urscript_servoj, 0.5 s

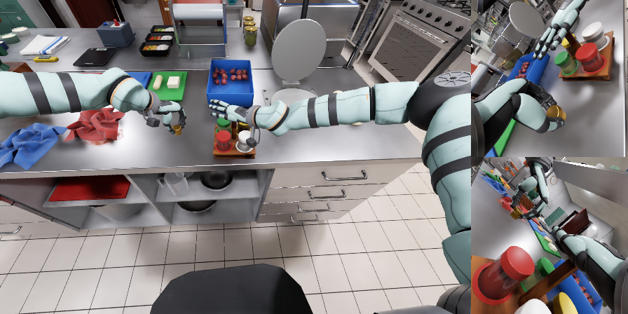R joints 92 50 -101 95 -1 -19 111, 594 -27 947, 33 33 -88, 62 63 47, 23, tips 47 87 63, 22 118 85, 4 128 86. L joints 98 59 -98 94 -101 38 -170, 578 130 962, 0 0 -100, -77 64 0, 22, tips 12 -20 105, 18 -54 106, 3 -55 106. Torso joints 249. Base. Head -6 46. Camera 136 -8 1367, 60 -7 -80, -10 -100 1
servoj([1.6102, 0.8727, -1.7687, 1.6664, -0.0259, -0.3253, 1.9454]) # right
rq_move(181) # right
set_thumb([0.047, 0.087, 0.063]) # right
set_index([0.022, 0.118, 0.085]) # right
set_middle([0.004, 0.128, 0.086]) # right
servoj([1.7169, 1.0300, -1.7179, 1.6427, -1.7676, 0.6675, -2.9630]) # left
rq_move(185) # left
set_thumb([0.012, -0.020, 0.105]) # left
set_index([0.018, -0.054, 0.106]) # left
set_middle([0.003, -0.055, 0.106]) # left
set_torso([0.249])
set_base([0.000, 0.000, 0.0000])
set_head([-0.0980, 0.7983])

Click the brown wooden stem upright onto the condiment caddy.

servoj([1.5960, 0.8699, -1.7616, 1.6629, -0.0330, -0.3272, 1.9429]) # right
set_index([0.022, 0.120, 0.082]) # right
set_middle([0.004, 0.129, 0.085]) # right
rq_move(233) # left
set_thumb([0.012, -0.031, 0.102]) # left
set_index([0.018, -0.048, 0.104]) # left
set_middle([0.003, -0.050, 0.104]) # left
set_base([0.000, 0.000, 0.0001])
